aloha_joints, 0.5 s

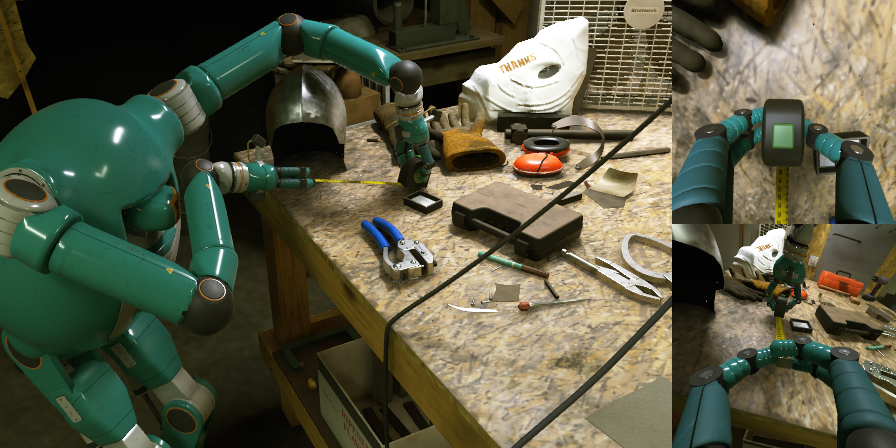R joints 85 11 -68 124 -1 -81 139, 364 240 111, 63 74 -25, 78 -56 28, 1, tips 0 -14 133, 12 -5 127, -12 13 135. L joints 125 88 -112 88 -79 74 -18, 539 466 39, 9 14 -99, 78 -63 -2, 27, tips 0 22 145, 12 -23 146, -12 -22 146. Torso joints 422. Camera 884 -951 711, -32 82 -48, 94 34 -4
[2.177, 1.542, -1.961, 1.527, -1.386, 1.285, -0.321, 0.22, 0.000, 0.022, 0.145, 0.012, -0.023, 0.146, -0.012, -0.022, 0.146, 1.482, 0.187, -1.192, 2.171, -0.024, -1.415, 2.421, 0.01, 0.000, -0.014, 0.133, 0.012, -0.005, 0.127, -0.012, 0.013, 0.135, 0.422]

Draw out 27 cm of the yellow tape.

[2.175, 1.542, -1.960, 1.522, -1.385, 1.283, -0.326, 0.10, 0.000, -0.009, 0.130, 0.012, 0.002, 0.137, -0.012, 0.005, 0.135, 1.482, 0.181, -1.193, 2.168, -0.025, -1.416, 2.420, 0.24, 0.000, -0.027, 0.131, 0.012, 0.018, 0.129, -0.012, 0.026, 0.131, 0.422]
